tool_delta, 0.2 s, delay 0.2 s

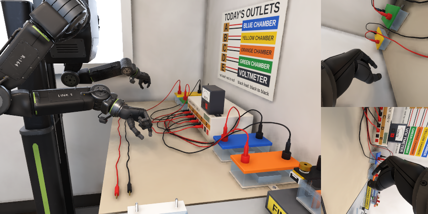R -49 309 684, 46 63 -62, 82 -5 56, 9, tips 12 24 104, 13 55 105, 6 37 62, -8 34 56, -18 34 49. L -93 286 1328, -2 85 53, -93 19 -33, 9, tips 13 -24 104, 13 -55 106, 5 -37 62, -9 -34 55, -18 -33 50. Base. Camera 410, 0 30 95, 100 0 0

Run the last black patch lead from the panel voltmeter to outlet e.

R475416561532500525501t500500500i500500500m500500500r500500500l500500500 L504597522499470521499t500500500i500500500m500500500r500500500l500500500 B500500500
